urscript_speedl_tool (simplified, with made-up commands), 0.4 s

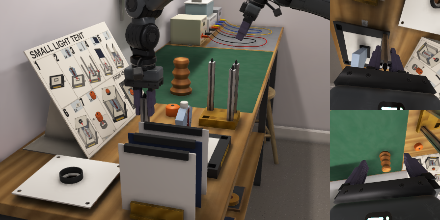R 292 339 1662, -36 93 10, -30 -1 -96, 94. L -58 436 1114, 1 100 0, -96 1 30, 24. Base. Camera 606, 0 36 93, 100 1 0

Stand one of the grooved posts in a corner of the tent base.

right: speedl(in_tool([0.000, 0.000, 0.000, 0.00, 0.00, 0.00]), a=5)
right: rq_move(0)
left: speedl(in_tool([0.000, 0.000, -0.011, 0.00, 0.00, 0.00]), a=5)
left: rq_move(138)
set_base([0.000, 0.000, 0.000])
